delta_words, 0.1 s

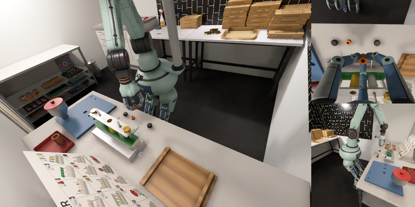R -184 460 538, 0 100 0, 41 0 -91, 16, tips 0 -14 146, 13 8 146, -15 9 146. Base. Camera 1397, -11 65 75, 99 17 0

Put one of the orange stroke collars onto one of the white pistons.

R left 8 up 47 near 23 ccw 2 close 15t500511495i487492492m514492492 B500500500
